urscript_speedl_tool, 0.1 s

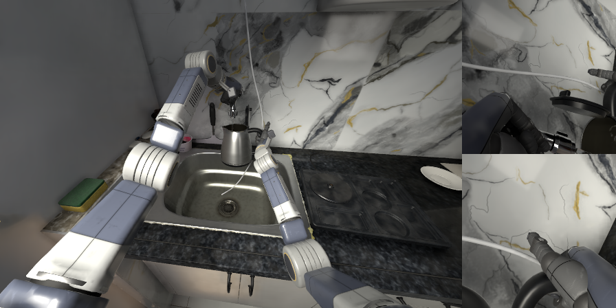R 105 387 680, -56 -2 83, 82 15 56, 0, tips 67 95 80, 21 45 72, 5 42 62, -12 41 58, -29 46 64. L 1 243 652, -6 90 43, -75 24 -62, 0, tips 21 -44 80, 17 -47 124, 6 -44 74, -10 -40 66, -22 -39 60. Base. Camera 1400, 0 61 79, 100 0 0

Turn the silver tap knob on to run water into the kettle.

speedl(in_tool([0.000, 0.000, 0.000, 0.00, 0.00, 0.00]), a=5) # right
rq_move(255) # right
set_thumb([0.000, 0.000, 0.000]) # right
set_index([0.000, 0.000, 0.000]) # right
set_middle([0.000, 0.000, 0.000]) # right
set_ring([0.000, 0.000, 0.000]) # right
set_little([0.000, 0.000, 0.000]) # right
speedl(in_tool([0.000, 0.000, 0.000, 0.00, 0.00, 0.00]), a=5) # left
rq_move(255) # left
set_thumb([0.000, 0.000, 0.000]) # left
set_index([0.000, 0.000, 0.000]) # left
set_middle([0.000, 0.000, 0.000]) # left
set_ring([0.000, 0.000, 0.000]) # left
set_little([0.000, 0.000, 0.000]) # left
set_base([0.000, 0.000, 0.00])
